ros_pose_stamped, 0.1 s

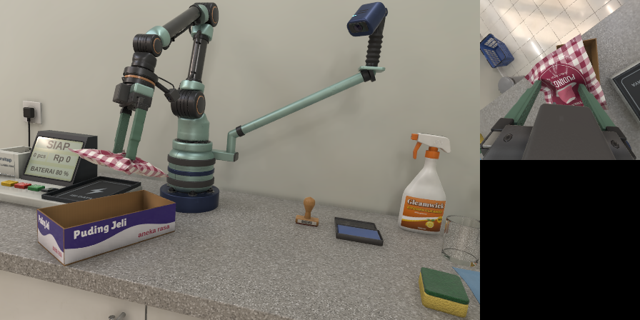R 313 -23 195, 32 -2 -95, -62 -76 -19, 77. Camera 901 355 326, -96 -22 -19, -24 97 8
pose: {position: {x: 0.3133, y: -0.0231, z: 0.1951}, orientation: {x: -0.926, y: 0.341, z: -0.154, w: 0.044}}
gripper: {position: 0.0766}

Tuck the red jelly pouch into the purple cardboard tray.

pose: {position: {x: 0.3132, y: -0.0232, z: 0.1955}, orientation: {x: -0.927, y: 0.340, z: -0.154, w: 0.045}}
gripper: {position: 0.0800}
